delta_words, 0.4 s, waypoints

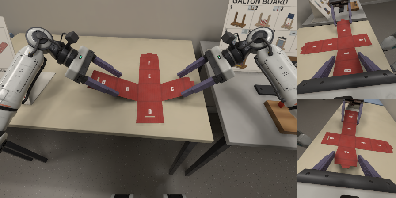R 137 381 380, -73 68 0, 0 0 100, 96. L -126 379 379, 73 68 1, 1 0 -100, 96. Base. Head 0 52. Camera 434, 0 78 62, 100 0 0

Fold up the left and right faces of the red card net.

R left 33 up 38 near 1 tipleft 5 close 6 L right 40 up 39 tipright 5 close 6 B500500500 E500500
